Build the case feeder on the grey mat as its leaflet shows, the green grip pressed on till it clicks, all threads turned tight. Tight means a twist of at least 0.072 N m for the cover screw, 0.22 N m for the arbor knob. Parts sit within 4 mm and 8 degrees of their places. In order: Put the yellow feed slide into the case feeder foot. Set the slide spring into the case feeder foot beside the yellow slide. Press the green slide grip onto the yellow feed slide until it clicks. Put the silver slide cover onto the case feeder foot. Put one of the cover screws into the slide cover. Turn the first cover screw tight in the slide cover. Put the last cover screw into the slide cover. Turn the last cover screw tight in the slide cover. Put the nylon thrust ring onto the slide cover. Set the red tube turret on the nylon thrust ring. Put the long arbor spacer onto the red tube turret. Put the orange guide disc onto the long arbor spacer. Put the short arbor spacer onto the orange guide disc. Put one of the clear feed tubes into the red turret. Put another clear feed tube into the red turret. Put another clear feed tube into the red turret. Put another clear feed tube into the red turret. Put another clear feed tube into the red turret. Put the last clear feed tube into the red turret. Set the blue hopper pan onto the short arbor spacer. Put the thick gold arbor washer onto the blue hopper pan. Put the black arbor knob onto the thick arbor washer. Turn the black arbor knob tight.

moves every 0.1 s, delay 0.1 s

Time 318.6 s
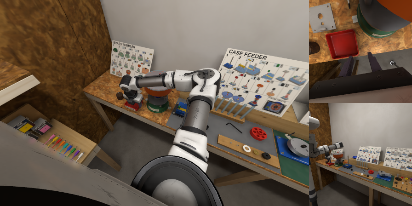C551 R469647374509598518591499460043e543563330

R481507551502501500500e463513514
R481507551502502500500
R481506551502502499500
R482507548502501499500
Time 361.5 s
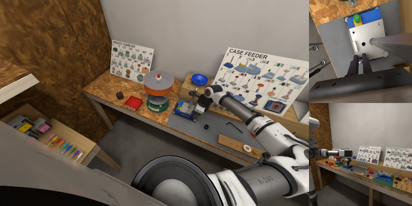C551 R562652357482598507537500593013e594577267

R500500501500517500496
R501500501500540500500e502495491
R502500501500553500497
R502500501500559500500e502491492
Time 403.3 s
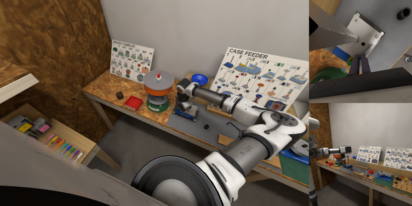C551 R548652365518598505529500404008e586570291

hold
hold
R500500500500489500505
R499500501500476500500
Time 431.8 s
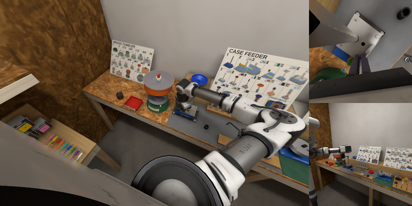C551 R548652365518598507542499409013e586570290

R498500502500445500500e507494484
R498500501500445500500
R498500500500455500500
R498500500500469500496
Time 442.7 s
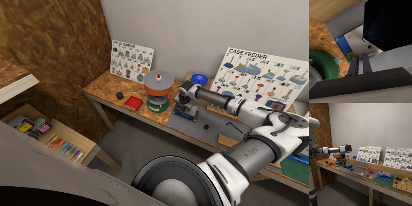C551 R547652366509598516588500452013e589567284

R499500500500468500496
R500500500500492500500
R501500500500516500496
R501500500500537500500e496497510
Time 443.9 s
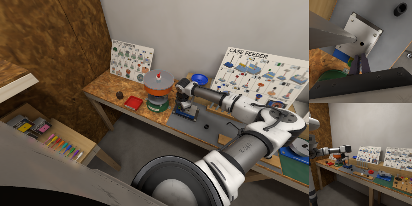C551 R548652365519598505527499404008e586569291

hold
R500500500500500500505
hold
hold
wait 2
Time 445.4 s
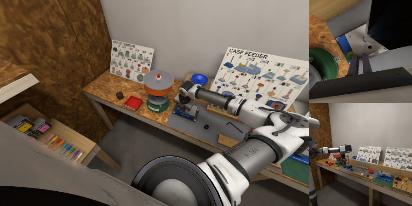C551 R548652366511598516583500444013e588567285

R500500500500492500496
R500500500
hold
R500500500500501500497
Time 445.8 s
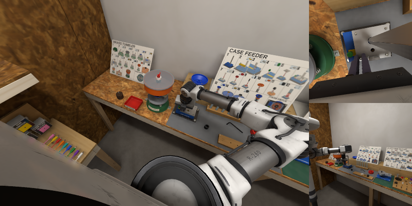C551 R547652366508598518592500461008e589568283

hold
hold
R500500500500502500500
R500500500500512500500e497498506
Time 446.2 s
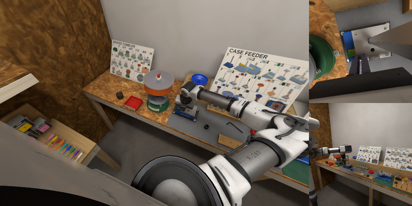C551 R547652366508598518592500460007e589568283

R501500499500526500500
R501500499500542500500e495501512
R501500498500553501500
R501500498500548500500e493504515
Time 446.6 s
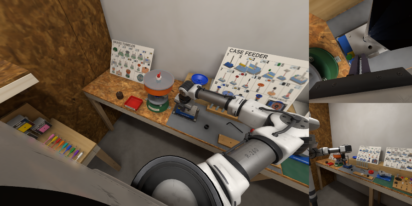C551 R548652365513598514573500432007e588568286

R501500499500536500500
R500500499500520500500
hold
hold
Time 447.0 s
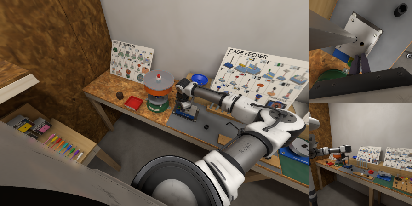C551 R548652365518598505528499404007e586570291

R500500500500500500500
R500500500500500500505
hold
hold
hold
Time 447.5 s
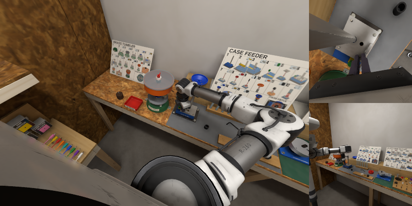C551 R548652365519598505527500404012e586570291

R500500500500498500500
R500500501500488500500
R500500501500475500500e504495492
R499500501500458500500
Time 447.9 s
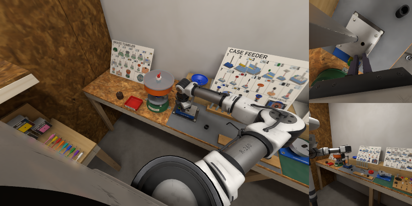C551 R548652365517598508543500410012e586569289

R499500501500447500500e506493486
R499500501500451500500
R499500501500463500496
R499500501500480500500
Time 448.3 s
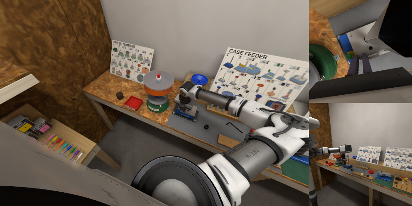C551 R548653366509598517589500455012e589568284

R499500501500493500496
hold
hold
R500500500500500500497
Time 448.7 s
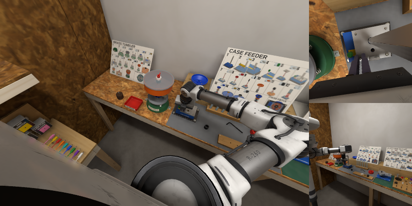C551 R547652366508598517592500460008e589568283

hold
hold
R500500500500502500500
R500500499500512500500e498498504
R501500499500526500500
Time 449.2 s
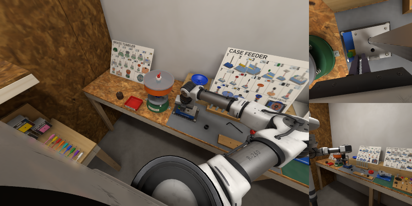C551 R547652366508598517591500460008e589568284

R501500499500542500500e495502512
R501500498500553501500e494504514
R501500498500549501500
R501500499500537500500
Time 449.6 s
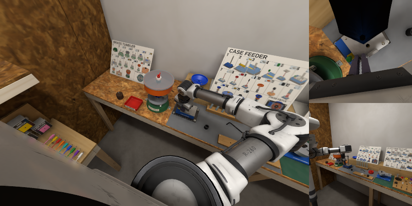C551 R548653365516598511558500419008e587569288

R501500500500521500500
hold
R500500500501501500500
hold
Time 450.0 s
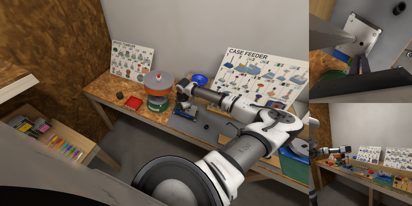C551 R548652365518598504527499404008e586570291

hold
R501500500500500500505
hold
hold
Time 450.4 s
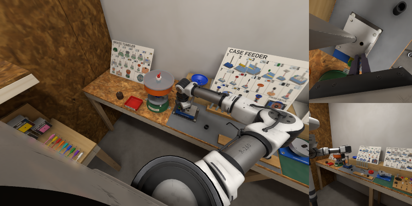C551 R548652365518598505527500404008e586570291

hold
R499500500500498500500
R499500501500488500500e500495499
R499500501500474500500
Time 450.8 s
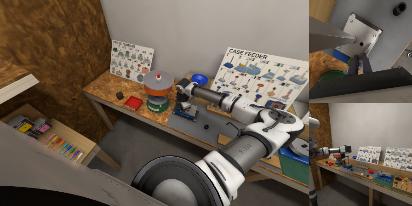C551 R548652365518598505528500404013e586570290

R499500501500458500500e505494489
R499500501500447500500
R499500501500451500500
R499501501500463500496e504496490
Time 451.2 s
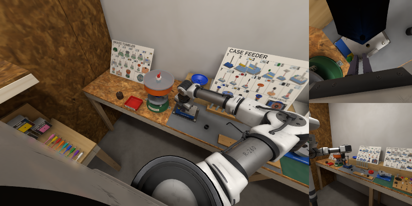C551 R548652366511598515579500439013e589568285

R499500501500480500500
R499500500500493499496
hold
R500500500500500500497
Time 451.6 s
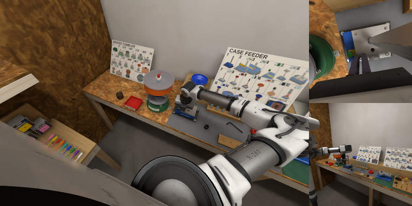C551 R547652366508598518592500460009e589566284

hold
hold
hold
R500500500500502500500
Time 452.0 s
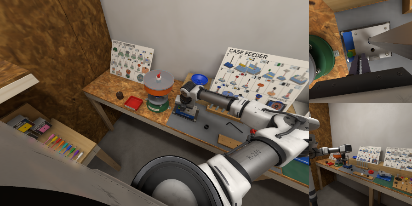C551 R547652366508598518592500460008e589567284

R500500500500512500500
R501500499500526500500
R501500499500543501500e495503512
R502500499500553501500
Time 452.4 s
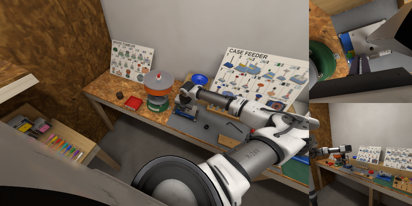C551 R547652366511598516584500445008e588567285

R502500499500549500500
R501500499501537500500e495504510
R500500499501520500500
hold
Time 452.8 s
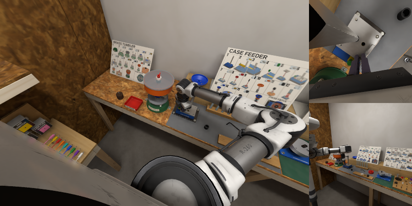C551 R548652365518598505529500404008e586569291

R500500500500501500500
hold
R500500500500501500505
hold
R500500500500500500500
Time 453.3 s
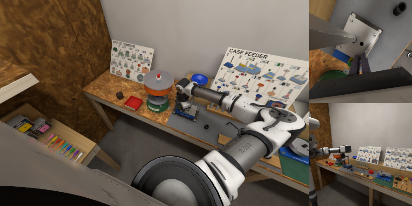C551 R548652365519598505527500404009e586569291

hold
hold
hold
R499489498
R499479494501498500514
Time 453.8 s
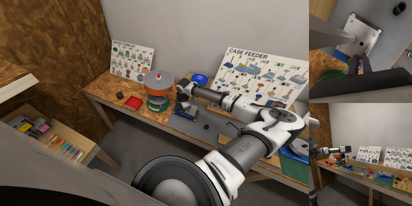C551 R548652365519598505527500404013e586569290

R508481482503492498500
R518490469504487497529e517485458
R526497461506483496500e518486446
R530500458507481495514e517487436
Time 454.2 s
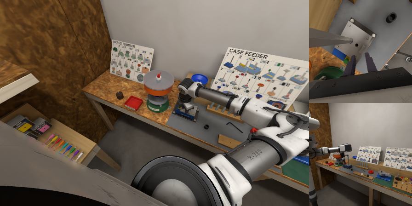C551 R552645356520597512539503408041e592563275

R535502460507480494500e513490431
R539503463507480495500e506490431
R543503468506481495500
R546502472507481495500
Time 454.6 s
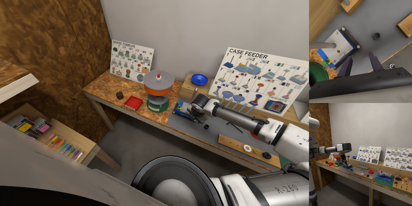C551 R567646340521593528564509424049e595559247

R547502474507481495500e491492438
R547501474507480495500e487488442
R547501474506480494500e485486451
R546502475506481495500e484483461
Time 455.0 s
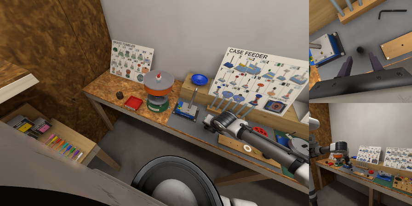C551 R586647329518588543583510445049e591555222

R543503476506482496500e485479473
R540502478506482496500
R537500480506484495500e491489485
R535500482506486495500e493521472
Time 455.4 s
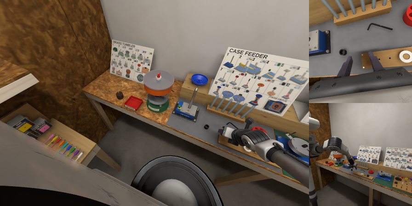C551 R604648320511583554595508469049e586547214

R532501482505487496500e492552459
R534502480505485496500e489567459
R539502477506482496500
R538502477506483496500
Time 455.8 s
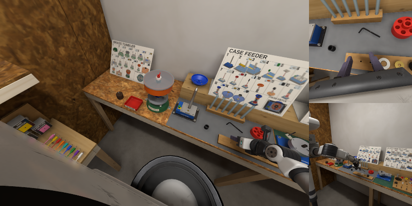C550 R616648313505579561599505486049e583564201

R530501482505486496500
R518500489503491497500
R508500495
hold
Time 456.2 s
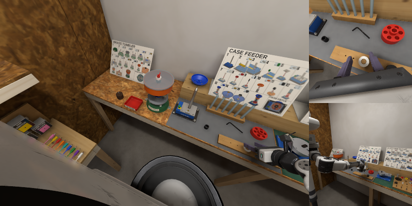C551 R629648305495574567600501506049e579584196

hold
hold
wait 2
R500511501e501503502
R500520502e501508503
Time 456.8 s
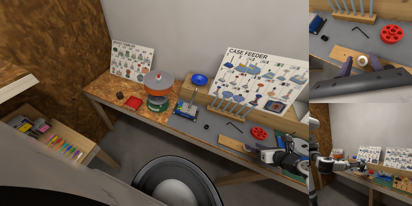C551 R629648305496574567600500506049e579583196

R500522502e501512504
R500517500e500511503
R500509500e500506502
Re500500500
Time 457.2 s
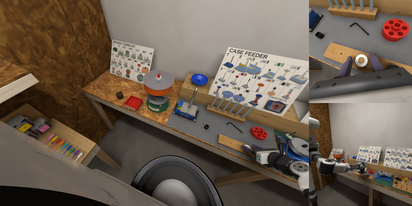C551 R629656306495574567600500506049e579587197

hold
R500500500500500500494
hold
hold
hold
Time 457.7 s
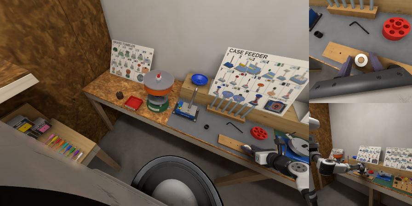C551 R629657306496574567600500506049e580587198

hold
R500500500500500500494
hold
R500500500500500500494
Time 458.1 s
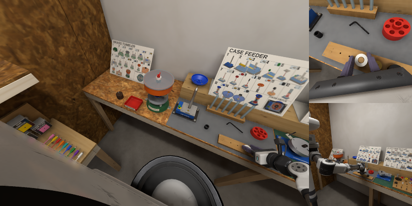C551 R629657306496574567600500506038e580587198

hold
R500500500500500500494
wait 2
R499489500
R497477502500501500500
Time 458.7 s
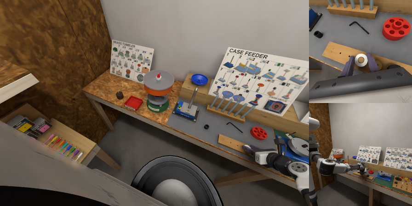C551 R629657306496574567600500506037e579587197

R490470510500503500500
R482470519500504500500e504469501
R474470527500505500500e507462506
R470471531500507500500e508454512
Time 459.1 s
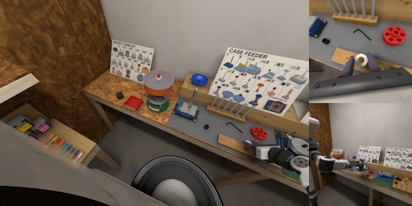C551 R624645311499574567600500502037e581575198

R468471533501507500500e508450517
R468471533501507500500e507445523
R468471533501507500500e505443529
R468472533500508501500e504458528
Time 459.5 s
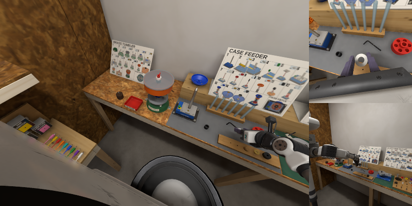C551 R611633324506574567600500491037e584552207

R468471533500508501500e505483520
R469471532500508500500e506494518
R469471532501508500500e507494521
R469471533501508500500e511505523
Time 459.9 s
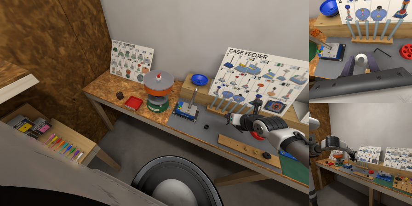C551 R599623336512574566598500482037e585547213

R469471533500508500500e512506529
R468473532500508500500e511500534
R467475533500508500500e508490542
R466478535501508500500e509498547
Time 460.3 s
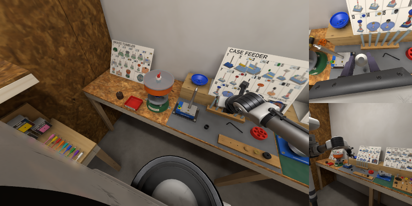C551 R584610351520574564595500470037e590546230

R465482536501509500500e509505553
R466486534500509500500e506503554
R472489528500507500500e500496547
R479492521500505500500e497494536
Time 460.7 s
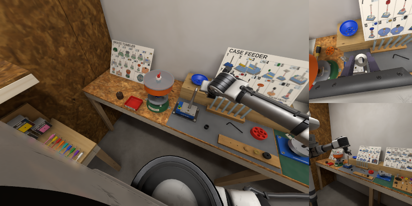C551 R571603365528574561591500458037e592546251

R489495511e498496518
hold
R500500500
hold
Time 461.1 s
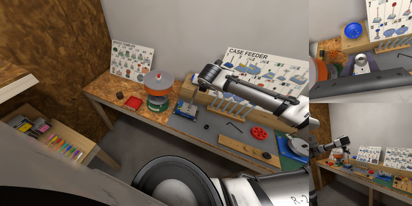C551 R567601369530574560589500455037e592545256

hold
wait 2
R493501505
R486502511
R485506511
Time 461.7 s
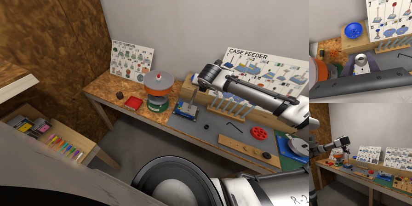C550 R565601371530574560590500456037e591545259

R490509507
R496512503e500504507
R499514501e501505504
R500516500e502507502
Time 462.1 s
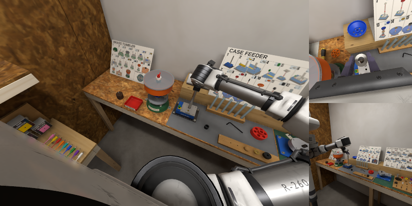C551 R561605373530574560590499455037e591547263

R500516500e502509503
R500520500e502511504
R500526500e503515504
R500534500e504520505
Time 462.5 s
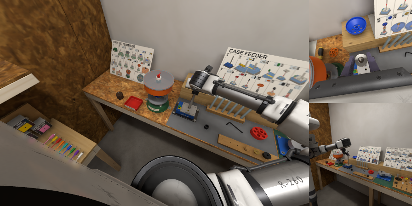C550 R562613373530574560590500455037e592552265

R500540500e504524507
R500544500e503527508
R500544500e502529508
R500544500e502530506
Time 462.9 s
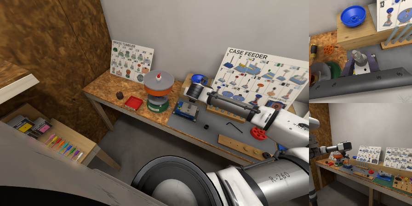C550 R562629373530574560590500456036e594563267

R500543500e502530504
R500539500e500528505
R500532500
R500524500
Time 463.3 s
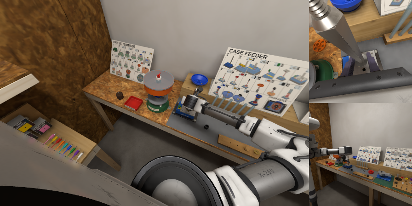C551 R561645373530574560590499456036e594572269

R500515500
R500507500
hold
hold
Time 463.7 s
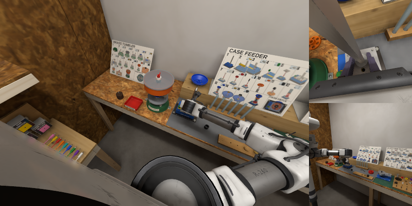C550 R561651373530574561590500456036e594577270

hold
R500502500499500501512
hold
hold
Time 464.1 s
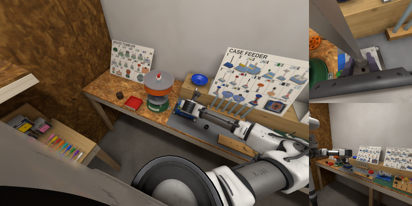C550 R561651373530574560590500456036e594578269

hold
hold
hold
hold
hold
